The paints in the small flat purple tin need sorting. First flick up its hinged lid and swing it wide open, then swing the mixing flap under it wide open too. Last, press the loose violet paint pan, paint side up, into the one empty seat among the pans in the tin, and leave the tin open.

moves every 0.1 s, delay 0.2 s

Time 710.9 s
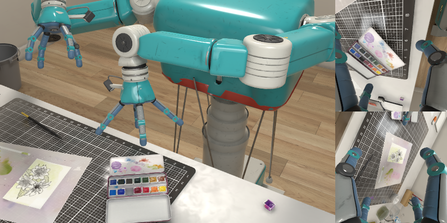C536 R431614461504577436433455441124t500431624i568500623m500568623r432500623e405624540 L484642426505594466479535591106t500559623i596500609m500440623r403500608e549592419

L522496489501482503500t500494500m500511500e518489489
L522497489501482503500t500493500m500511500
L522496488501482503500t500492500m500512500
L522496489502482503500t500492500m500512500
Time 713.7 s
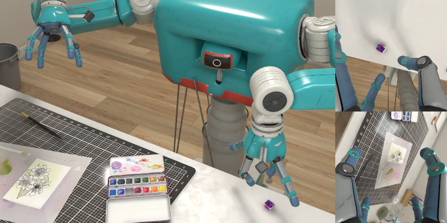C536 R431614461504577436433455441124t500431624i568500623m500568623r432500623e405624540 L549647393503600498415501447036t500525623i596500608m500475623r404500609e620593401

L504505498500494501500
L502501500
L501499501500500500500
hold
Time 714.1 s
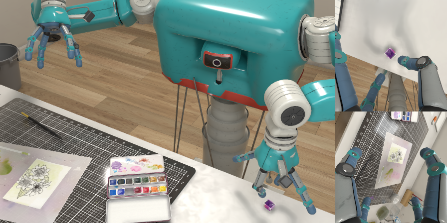C536 R431614461504577436433455441124t500431624i568500623m500568623r432500623e405624540 L553651391500600500425500434036t500525623i596500608m500475623r404500609e625594402

L500499500m500501500
L499501497t500495499i499500501m500507498r501500500
L499504493500501500500t500499500i500500501m500501500r500500499
L500508491500502500500t500494498i498500502m500508497r501500500
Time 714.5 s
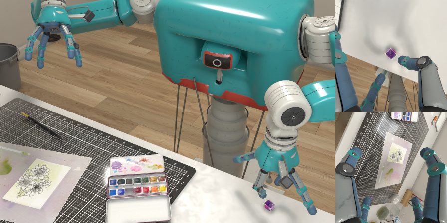C536 R431614461504577436433455441124t500431624i568500623m500568623r432500623e405624540 L553652391500600500425500434036t500525623i596500608m500475623r404500609e625594402

L500511492500502500500t500501501i500500499m500498501r497500497
L500510495500502500500r497500497
L500507497t500503501r494500495
L500503499i502500498
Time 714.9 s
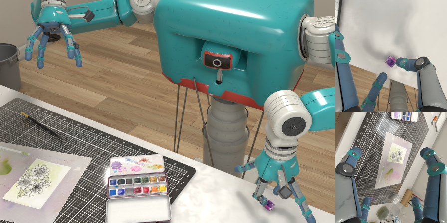C536 R431614461504577436433455441124t500431624i568500623m500568623r432500623e405624540 L553655387500600500424500436026t500520622i595500610m500481622r408500612e624596402

Li502500498r497500497
Li502500498r498500498
hold
L501499501i502500498
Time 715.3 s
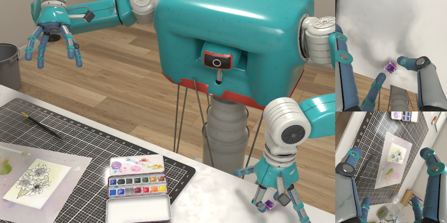C536 R431614461504577436433455441124t500431624i568500623m500568623r432500623e405624540 L553658386500600500423500436033t500523623i593500611m500477623r405500610e624598401

L501501501i502500498
L500503501i502500498
L500505501i502500498
L500505500
L501504501
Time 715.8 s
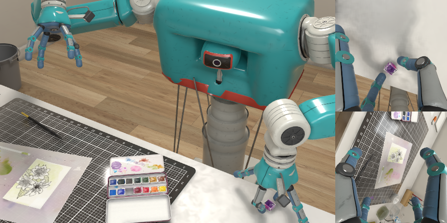C536 R431614461504577436433455441124t500431624i568500623m500568623r432500623e405624540 L553659386500600500423500436033t500523623i591500613m500477623r405500610e624598401

L500499501
L501498501
hold
hold
hold
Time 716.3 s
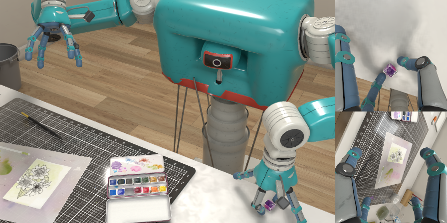C536 R431614461504577436433455441124t500431624i568500623m500568623r432500623e405624540 L553660386500600500423500436032t500523623i590500614m500477623r405500610e624599401

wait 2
L500497500
hold
L500497501
Lt500496500i506500495m500504500r499500499
Lt500488500m500512500
hold
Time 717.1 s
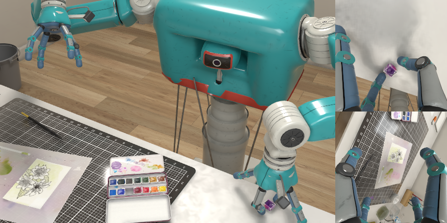C536 R431614461504577436433455441124t500431624i568500623m500568623r432500623e405624540 L553659386500600500423500436033t500523623i590500614m500477623r405500610e624598401

Lt500496499i502500498m500506498r499500499
Lt500499500i501500499m500502499r498500498
Lt500496498m500506497r499500499
Lt500493497i498500501m500509496r501500501
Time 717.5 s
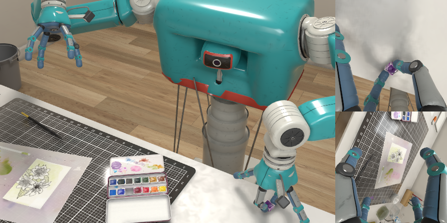C536 R431614461504577436433455441124t500431624i568500623m500568623r432500623e405624540 L553659386500600500423500436015t500514623i595500610m500485624r406500610e624598401

Li496500503r503500503
Li495500504r504500503
Lr504500503
Li499500501r504500503
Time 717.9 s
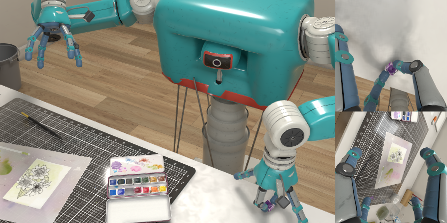C536 R431614461504577436433455441124t500431624i568500623m500568623r432500623e405624540 L553659386500600500423500436014t500513623i591500613m500486623r408500612e624598401

Lr505500503
hold
L501498501
L501494501t500494497m500508497r504500502
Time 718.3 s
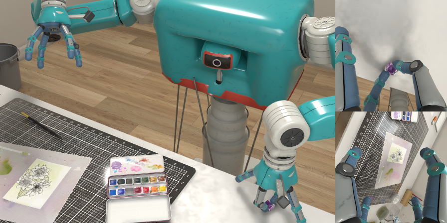C536 R431614461504577436433455441124t500431624i568500623m500568623r432500623e405624540 L553659386500600500423500436013t500513623i587500616m500486623r413500616e624598401

L499489501500501500500
L489481502500503501500r505500502
L478476503500506500500
L466474505500509500500
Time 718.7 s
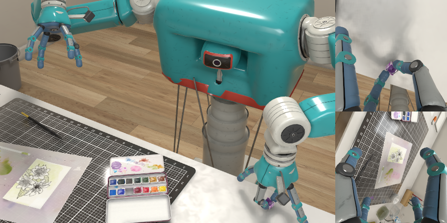C536 R431614461504577436433455441124t500431624i568500623m500568623r432500623e405624540 L552657386500600500422500437013t500513623i587500616m500486623r418500619e624598401

L458476507500510500500
L453481508499511500500
L450485509499511500500
L449490509500511501500
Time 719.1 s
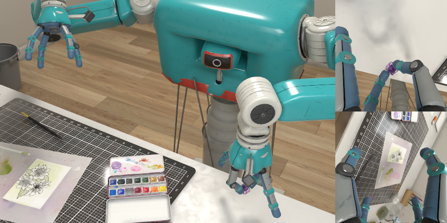C536 R431614461504577436433455441124t500431624i568500623m500568623r432500623e405624540 L537647388500600500415500448013t500513623i587500616m500486623r421500620e611595399

L449493509500511501500
L449496508500511500500
L448499509500511500500
L448503509499510501500
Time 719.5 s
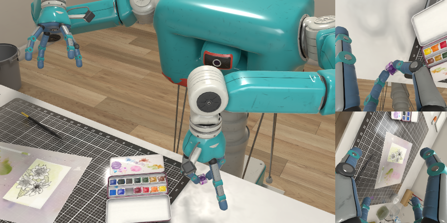C536 R431614461504577436433455441124t500431624i568500623m500568623r432500623e405624540 L514643391500600500407500463013t500513623i587500616m500486623r421500620e589595399

L449506509499510501500
L451510508500511501500
L453515508500511501500
L463518506499509501500
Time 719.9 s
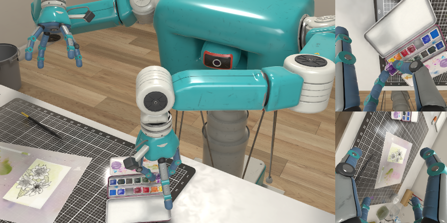C536 R431614461504577436433455441124t500431624i568500623m500568623r432500623e405624540 L492645394500600500402500478013t500513623i587500616m500486623r421500620e566597406

L475517504499506501500
L488510502
hold
hold
